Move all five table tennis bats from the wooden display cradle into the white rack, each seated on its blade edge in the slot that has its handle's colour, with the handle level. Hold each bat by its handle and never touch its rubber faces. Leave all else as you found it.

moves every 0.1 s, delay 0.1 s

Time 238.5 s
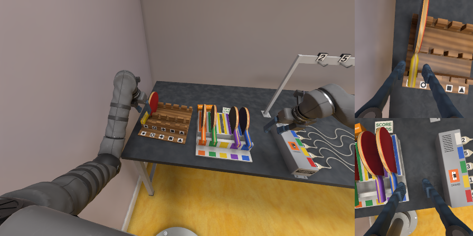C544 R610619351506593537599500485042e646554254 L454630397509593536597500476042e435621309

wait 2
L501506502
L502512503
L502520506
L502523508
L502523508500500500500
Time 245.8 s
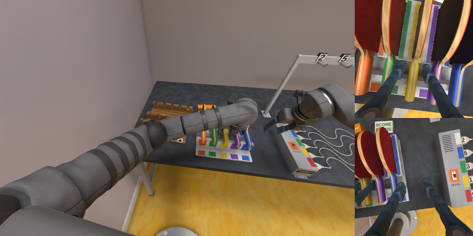C544 R610619351506593537599500485042e646554254 L564641364505593537599500486042e480591323

L499478492503500500500
L498468489504500499500
L498459489505500499500
L498453490505500499500
L499451494506500500500
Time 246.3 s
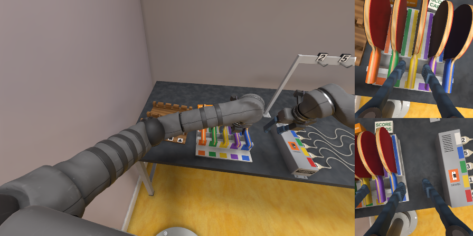C544 R610619351506593537599500485042e646554254 L563627360506590542599500486042e478587325

L500453497507499500500e505482505
L501463499506499500500
L500475500504500500500
L500487500
hold
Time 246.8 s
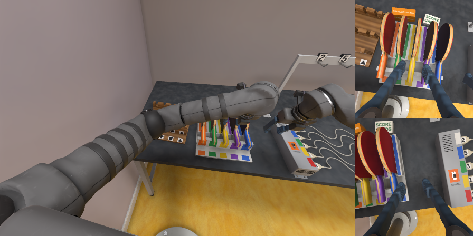C544 R610619351506593537599500485042e646554254 L563612359507587549599500486042e480582327

L500498500
hold
hold
hold
hold
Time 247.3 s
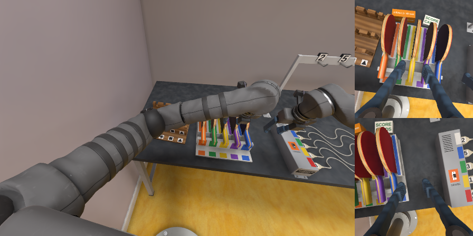C544 R610619351506593537599500485042e646554254 L563612359507587549599500486042e480581327

hold
hold
hold
hold
hold
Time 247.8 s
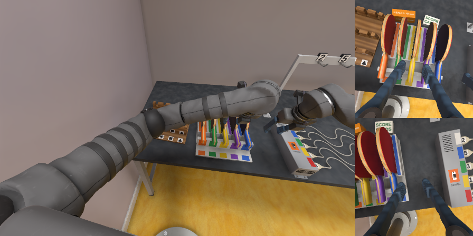C544 R610619351506593537599500485042e646554254 L563612359507587549599500486042e480581327

done
